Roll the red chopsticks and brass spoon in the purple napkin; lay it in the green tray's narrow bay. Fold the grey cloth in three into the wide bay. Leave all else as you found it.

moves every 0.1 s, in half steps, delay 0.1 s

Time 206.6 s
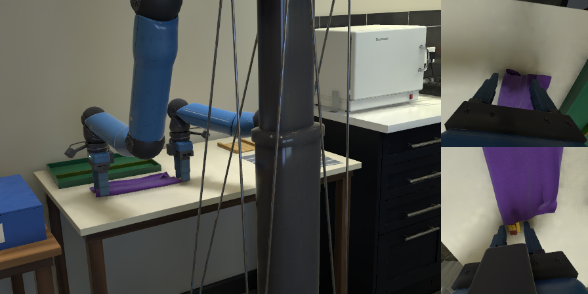C515 R467642668501600497454503589033e537586633 L405641640500600499456501590061e452584576

R500504500 L503506497502500500493
L503500495
L501500494500500500493
L501500496
L503500497500500500493
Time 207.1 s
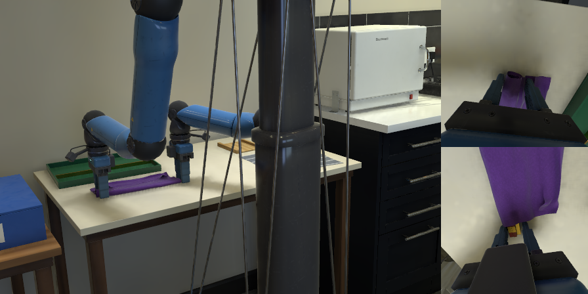C515 R467643668501600497454503589033e537586633 L405643638500600500456500590046e453584575

R500504500500500500493
L500500498500500500493
hold
L500500500500500500493
R502504499498500500493
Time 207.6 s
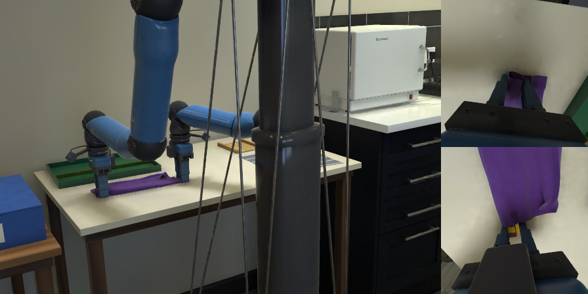C515 R467643668501600498454502589026e537586633 L406642638500600500456500590026e454584574

L500500500500500500493
R503502497498500500493
L500500500500500500493
hold
L500498500500500500496
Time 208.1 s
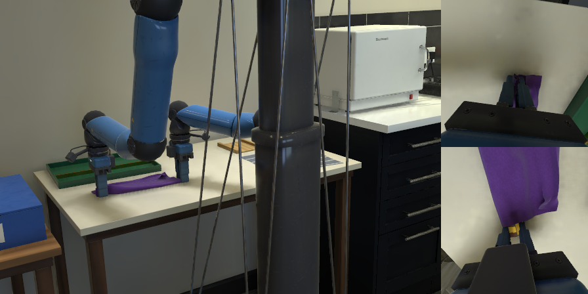C515 R467643669501600497454503589022e537586633 L406643638500600500456500590011e454584574

hold
L500500500500500500497
hold
hold
hold
L500500500500500500497
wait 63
R502498499500500500478 L500496498
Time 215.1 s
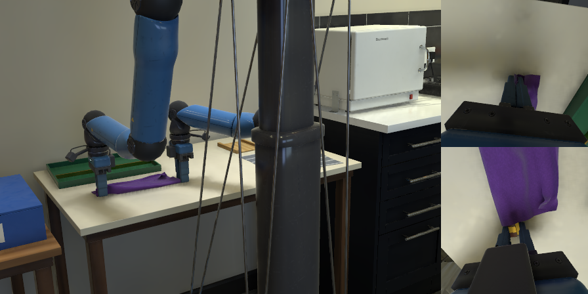C515 R467643668501600498454503589022e537586633 L406642638500600500456500590006e454584574

R502492499 L500490500
R500480498 L500478500
R498466500502500500500 L500466502502500500500
R497456503504500501500 L499456504504500501500
R496448507504500501500 L497450505505500503500
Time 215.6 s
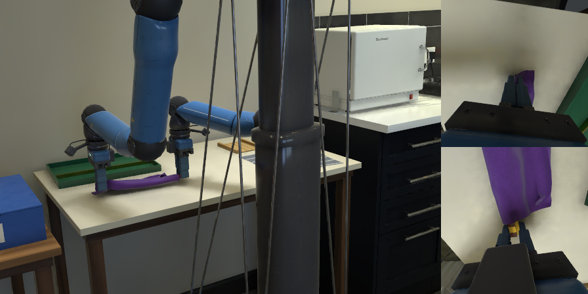C515 R467637668501600499454501589021e537586632 L406637638500600501456499590006e454584574

R490446514505500503500 L491446512509500504500
R481448520507500504500 L482448520509500504500
R465458524507502504500 L464458526509500504500
R449470528505500503500 L447470528509500504500
R433482526503500503500 L434484524508500502500
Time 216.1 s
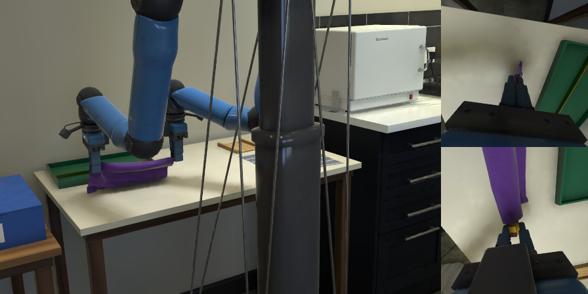C515 R459624674498600505454495589021e529585636 L398623644495599510456489589006e450583578

R424490522503500503500 L426492522506500501500
R425496518505500503500 L427496519505500503500
R434498514 L434498514505500503500
R452496510503500505500 L452498510505500503500
R469496507 L469496507
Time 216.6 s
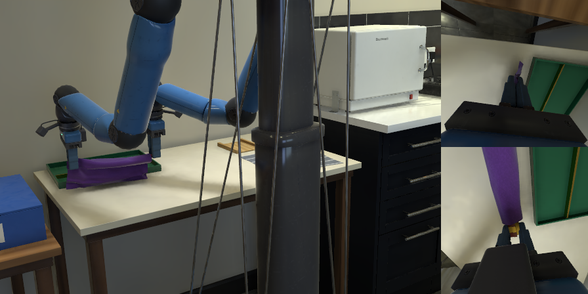C515 R442623679497600508454491589021e516580641 L380622649494599514456484589006e440578584

L487496503
R498498500
hold
hold
R500500500500500500500
hold
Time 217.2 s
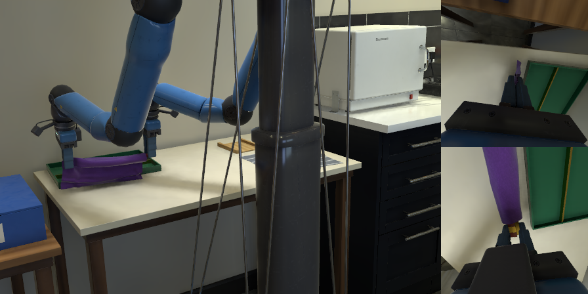C515 R439623679496600509454490588021e514578642 L378622649493599515457483589006e438577585

L500500500
hold
hold
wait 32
R498504510 L498506510502500500500
R493512521 L495514521503500503500
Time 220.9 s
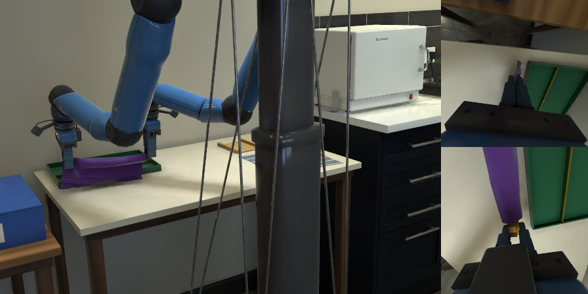C515 R439623680496600509454490588021e513578642 L378622650493599515457483588006e438577585

R487520536 L491520537507500504500
R483524549501498502500 L486524548509500504500
R480524553503498503500 L480526553511500505500
R476522552 L476524552511500505500
R477520550 L476520547511500507500
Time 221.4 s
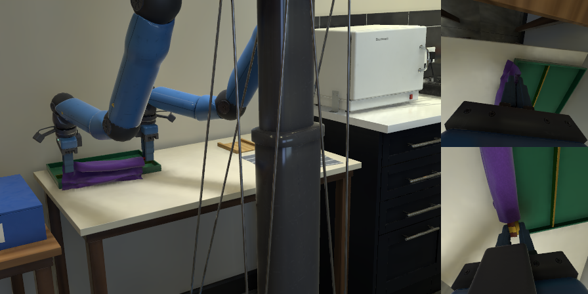C515 R435629691495599510454489588021e509575647 L374629661489597523457475587006e436574589

R478518546503500503500 L478518546509500506500
R479518542 L481518543507500504500
R480518538 L480518538507500504500
R484520531501500502500 L484520531507500504500
R486522521 L486522523507500504500
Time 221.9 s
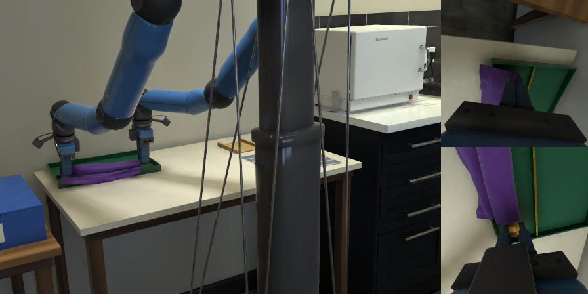C515 R429635703494599512454487588021e501567655 L368634673485594529458467585006e430568597

R489520510 L489522510
R490516499 L490518498504500501500
R491512494 L491512494
R491506494 L491506494
hold
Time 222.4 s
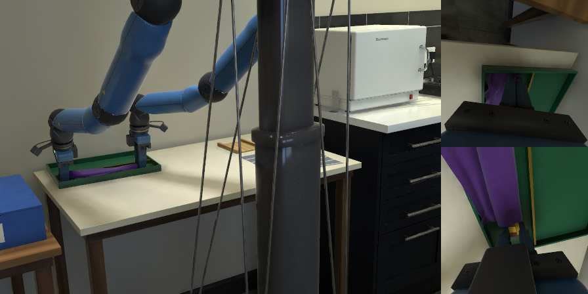C515 R425640705494599512454486588021e496562658 L364640674484593533459464584006e427565599

hold
hold
R500498498
hold
L500498498
hold
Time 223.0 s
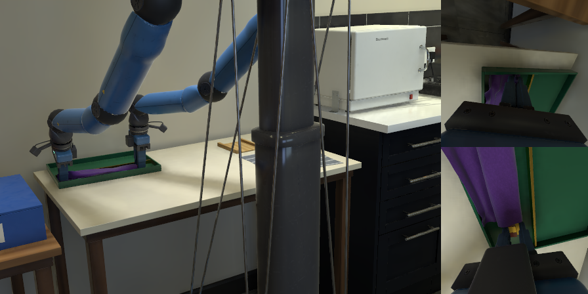C515 R425640704494599512454486588021e496562658 L364640674484593533459464584006e427565599

hold
hold
hold
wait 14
R501490502503500503500 L504490501
R505478505505502503500 L505478503
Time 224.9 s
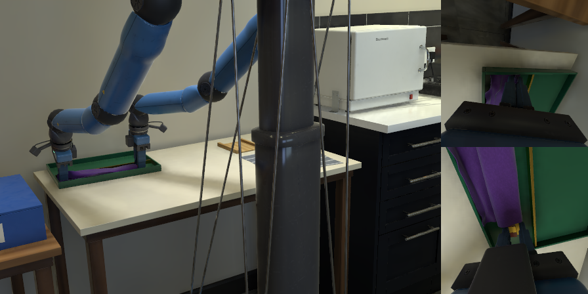C515 R425640704494599512454486588021e496562658 L364639674484593533459464584006e427565599

R506466508507502504500 L506466508503500503500
R505458512511500507500 L505458512505500503500
R503460511511500507500 L503462511
R500470508507500504500 L499470510504500501500
R499484504504500501500 L499484506
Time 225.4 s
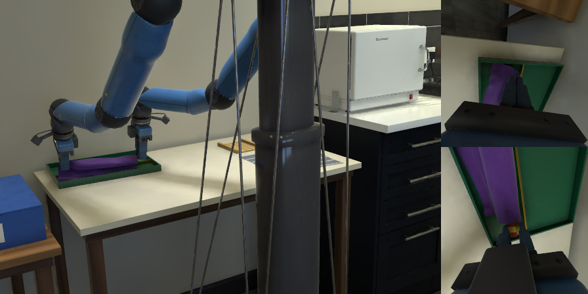C515 R426631707489597521456476586021e501568654 L365630677482592535459461583006e429567598

hold
hold
hold
R500498500
hold
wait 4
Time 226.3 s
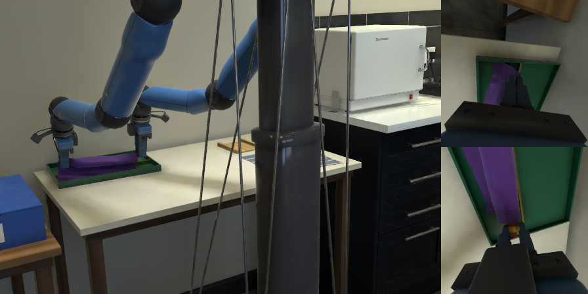C515 R426630707489597522455476586021e501568654 L365629677482592536460460582006e429567597

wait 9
R500506498 L501506496
R500516494498500500500 L500514492
R502524486496500499500 L502524486496500499500
R503528480494500499500 L503530482494500499500
R503532480492500498500 L503532480493500496500
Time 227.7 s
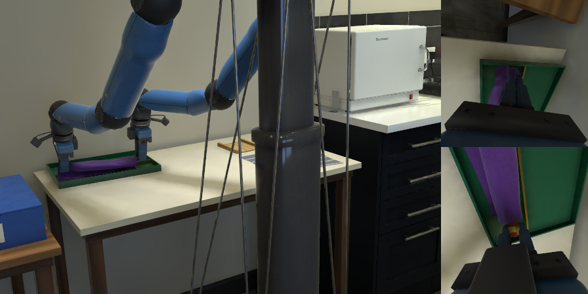C515 R426634706490597520455478587021e501568654 L365633675483592534459461583006e429568597

R503528482492500498500 L504528483493500496500
R501520488492500498500 L503520488495500497500
R500512494494500499500 L500514494496500499500
R500504498 L499506498496500499500
hold
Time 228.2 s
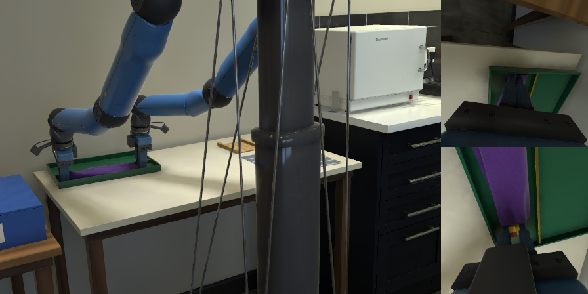C515 R427640702492599514455484588021e499566655 L366639672485594530459467585006e428567597

R500500498 L502498499500500500500
hold
hold
L500500500
hold
hold
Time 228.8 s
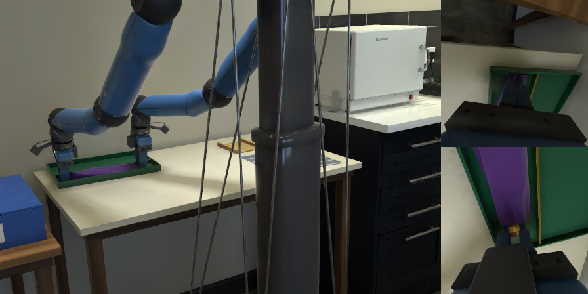C515 R427640702492599514455484588021e499566655 L366639672485594529459467585006e428566598

hold
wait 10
R500500500496498499500 L500500500
R500502500493498496500 L500502500
R500502500491500496500
R500502500493500496500 L500502500
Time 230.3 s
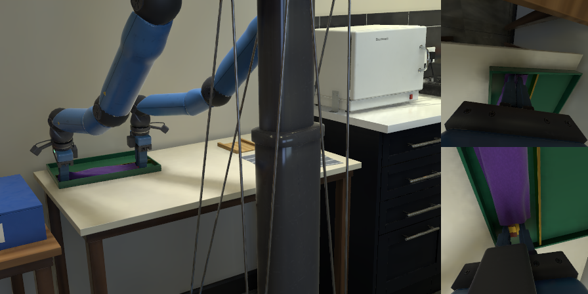C515 R427640702494599511454487588021e498565656 L366640672485594529459467585006e428566598

R502502500497500497500
R502500500
hold
hold
R500500500500500500510 L500498500500500498514
R500500500500500500509
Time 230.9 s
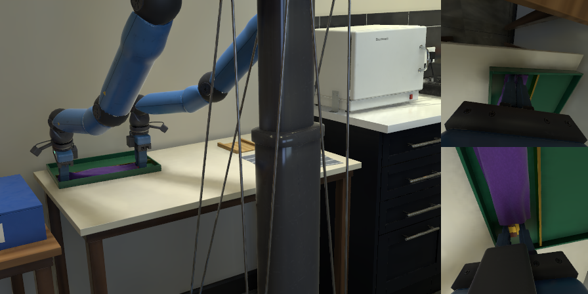C515 R427641702496600508454491588021e496563658 L366640672485594529459467585006e428566598

hold
hold
hold
hold
R500500500
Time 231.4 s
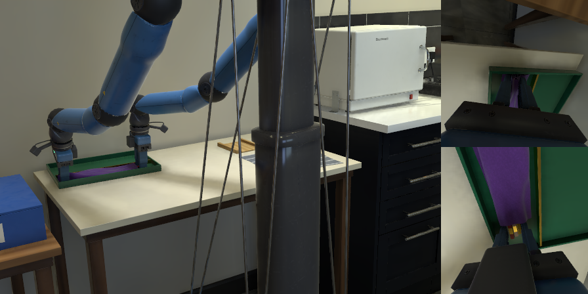C515 R427641702496600508454491588030e496562658 L366640672486595530458467585019e427566598

hold
hold
hold
hold
hold
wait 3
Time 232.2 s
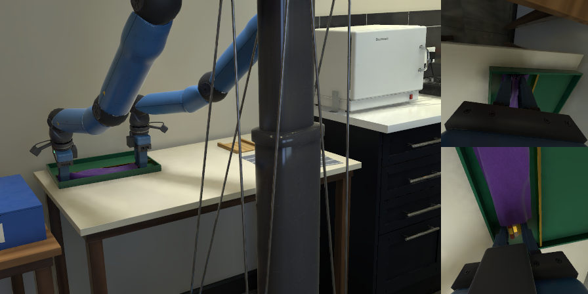C515 R427641702496600508454491588030e496562658 L366640672486595529458467585019e428566598

hold
hold
hold
hold
hold
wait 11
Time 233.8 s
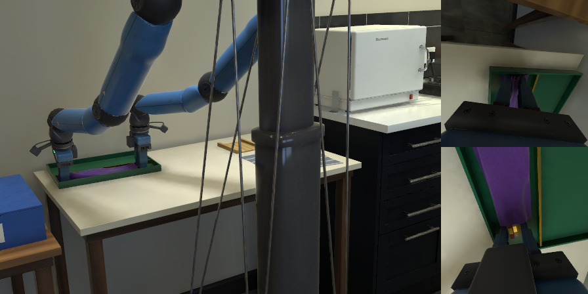C515 R427641702496600508454491588030e496562658 L366640672486595529458467585019e428566598

hold
hold
hold
hold
hold
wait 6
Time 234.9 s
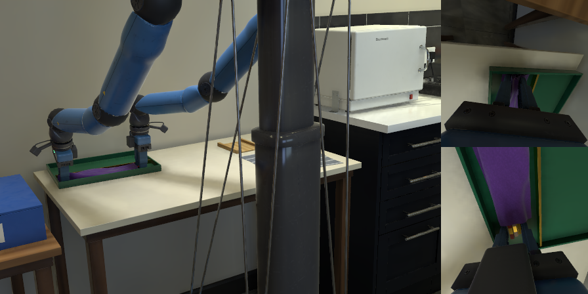C515 R427641702496600508454491588030e496562658 L366640672486595529458467585019e428566598

hold
hold
hold
hold
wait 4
R504500501 L500498498500500500504
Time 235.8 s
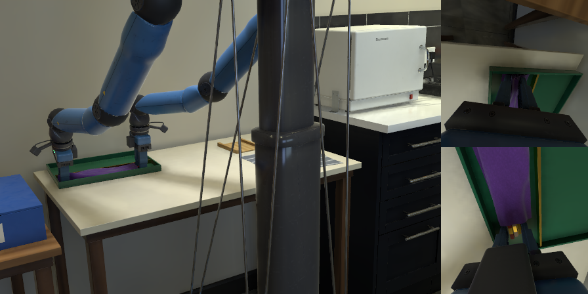C515 R427641702496600508454491588030e496562658 L366640672486595529458467585019e428566598

R513500505 L501492496
R524500512499500498500 L503482497
R531500516 L503474495
R531502516499500498500 L508466492498500500500
R524502510497500497500 L516460486495500497500
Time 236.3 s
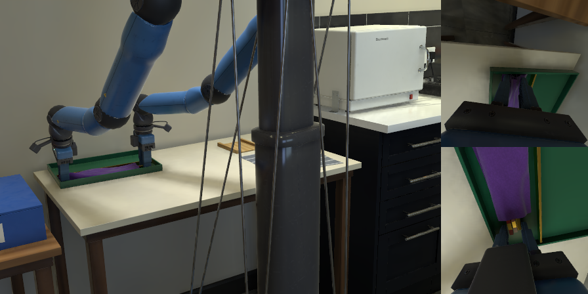C515 R432641705497600507454492588030e500565658 L366635671486595529458468585023e430568596

R513502505 L521458481493500496500
R503502503498500500500 L521460483493500496500
L518470486493500496500
L510484492
hold
